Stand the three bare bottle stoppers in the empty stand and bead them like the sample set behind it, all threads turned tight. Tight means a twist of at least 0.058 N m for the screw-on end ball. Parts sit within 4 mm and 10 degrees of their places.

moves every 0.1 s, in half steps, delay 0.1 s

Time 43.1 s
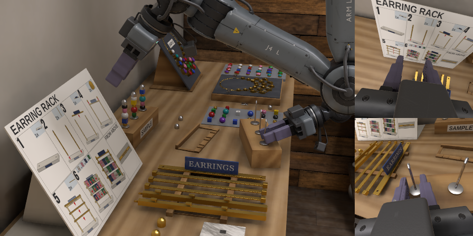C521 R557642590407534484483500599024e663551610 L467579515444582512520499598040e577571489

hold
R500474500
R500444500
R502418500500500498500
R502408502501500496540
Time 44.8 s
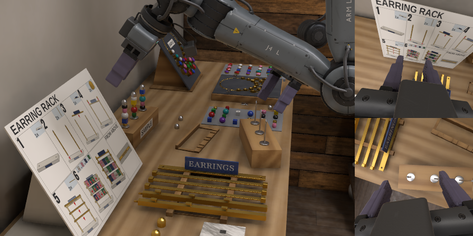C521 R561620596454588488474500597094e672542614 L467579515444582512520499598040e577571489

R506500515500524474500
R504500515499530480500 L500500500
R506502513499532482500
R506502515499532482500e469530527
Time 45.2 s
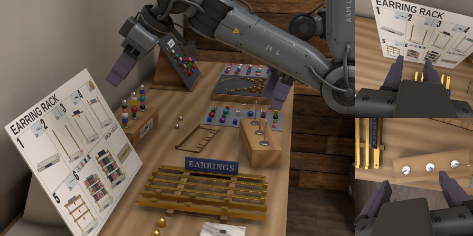C521 R562620599470595495495504600094e668547607 L467578515444582512520499598040e577571489

R506502515499530482500e458536560
R504502513499530482500e445540586
R504502515499532480500e437538601
R506502515499532480500e436530595
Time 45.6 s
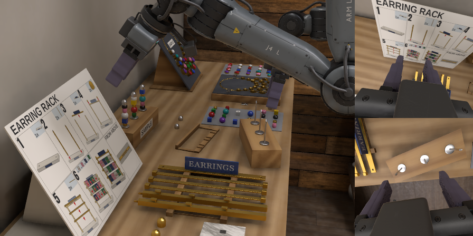C521 R563620602482598499519504598094e659554619 L467578515444582512520499598040e578571489

R508502515499530480500e439520573
R506500511499528482500e449514550
R503500509498522486500e465510527
R503500505500516490500e480508511
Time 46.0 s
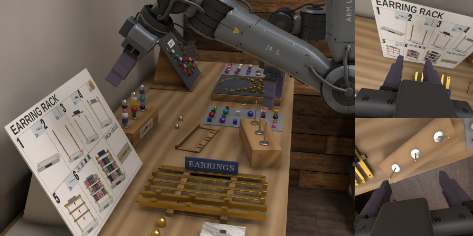C521 R565620605496600501541501591094e646559635 L467578515444582512520500598040e578571489

R502500502499508494500
hold
R500500500500500500500
hold
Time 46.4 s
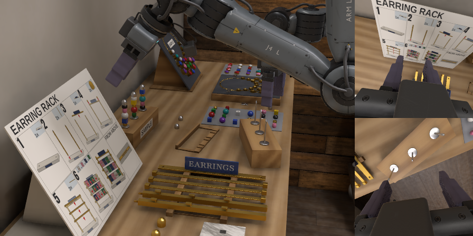C521 R565621605500600500546500589094e643560636 L467578515444582512520499598040e578571489

R500500500
hold
B499494503
B498484508
B497472513
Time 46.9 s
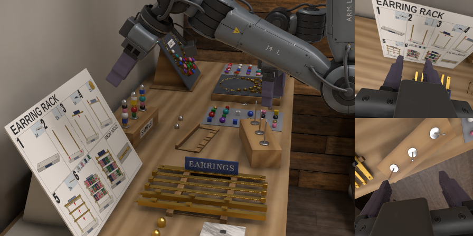C521 R565621605500600500545500589094e643560638 L468578515444582512520500598040e578571490

B496462518
B495453522
B494446525
B494441528
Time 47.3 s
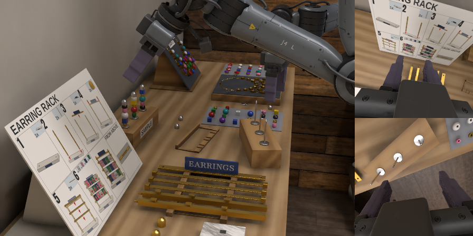C521 R569621618500600500540500592094e645560655 L477578523444582509515499599040e588571504

B494437530
B494436530
B494437530
B494441528
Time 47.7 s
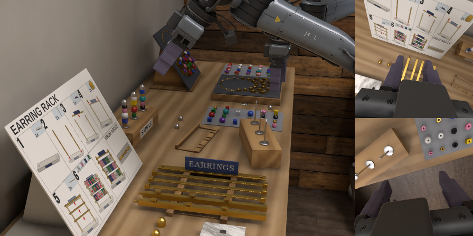C521 R574621641500600500532500595094e647560684 L491578538443582504506499600040e604571529

B495446526
B496452523
B496460519
B496470514
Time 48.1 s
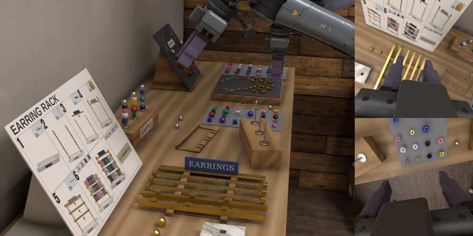C521 R577621662500600500524500597094e646560710 L503579552443582499497499600040e616571552

B498482509
B499493504
hold
hold
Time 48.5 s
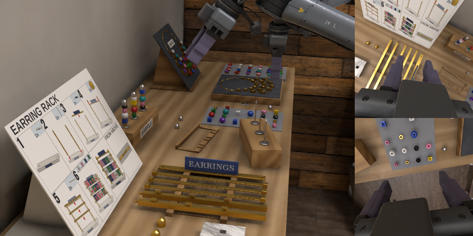C521 R578620670500600500521500598094e645560720 L507579558443582497494499600040e620571561

hold
hold
hold
R502524495500500500460
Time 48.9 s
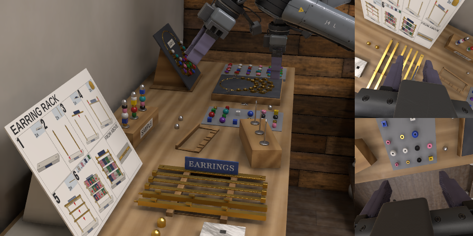C521 R578620669500600500521500598094e645560720 L507578557443582497494499600040e620571560

R502550490500500500460
R504574482500500500460
R502590481
R506596481
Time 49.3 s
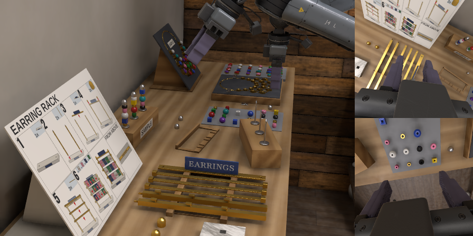C521 R578631667500600500521500598094e652562706 L507579557443582497494499600040e620571560

R507592484500500500460
R504570491499500502460
R500546496499500502464
R501524498
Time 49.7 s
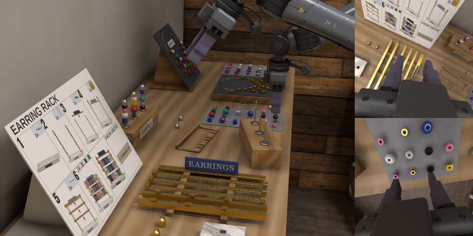C521 R579650664500600500521500598054e658561681 L507578557443582497494500600040e620571560

hold
hold
hold
hold
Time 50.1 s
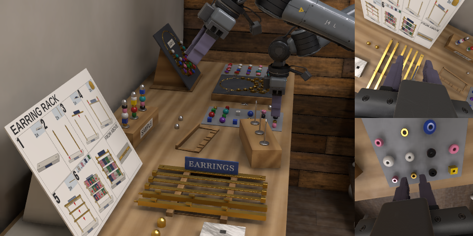C521 R579653663500600500521500598022e658561678 L507579557443582497494499600040e620571561

hold
R500516500
R500530500
R498532499
R498526499
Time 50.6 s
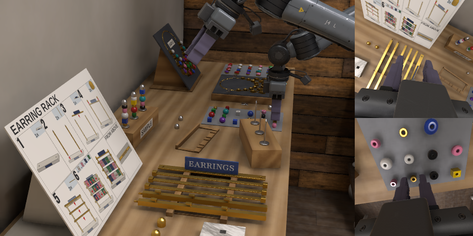C521 R579657663500600500521500598022e657562676 L507578557443582497494499600040e620571561

R500516500
hold
hold
R499498502500500500486
hold
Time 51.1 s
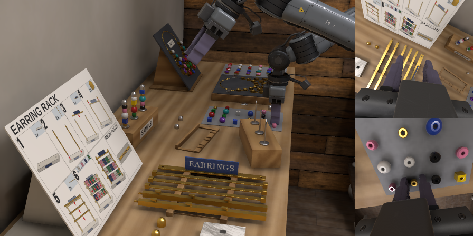C521 R579660663500600500521500598022e656562674 L507578557443582497494499600040e620571561

R500500500
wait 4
R500500500500500500496
hold
hold
Re500502515
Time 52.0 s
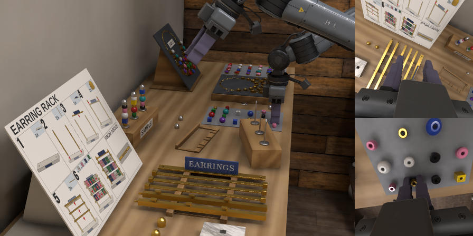C521 R579660663500600500521500598012e656562674 L507578557443582497494499600040e620571561

Re499506541
Re498506558
R499500502e495504559
Re493504556
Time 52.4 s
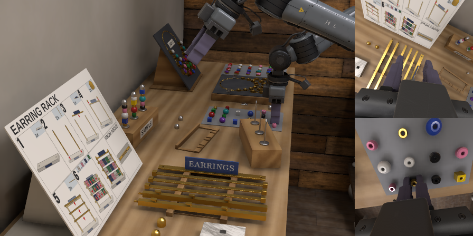C521 R579660663500600500521500598012e656563682 L507579557443582497494499600040e620571561

Re489504554
R500494500e488500552
R501470498500498500500e497496545
R498446490500496500500e502494534
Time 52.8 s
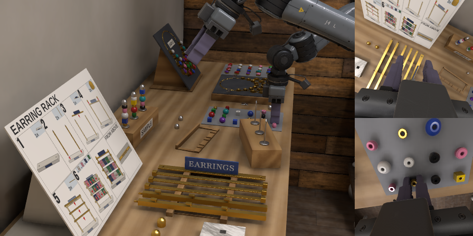C521 R579659663500600500521500598012e653564695 L507578557443582497494499600040e620571561

R492426470500494500500
R484416451500492500500
R481416439500492500500
R480418432500490500500
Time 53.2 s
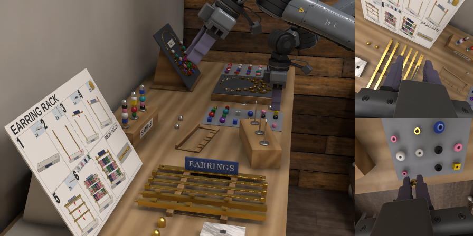C521 R577644657500600500516500599012e650563704 L507578557443582497494499600040e620571561

R479424425500490500500
R478434418499490497500
R475448408499490497500
R474464401498490499500
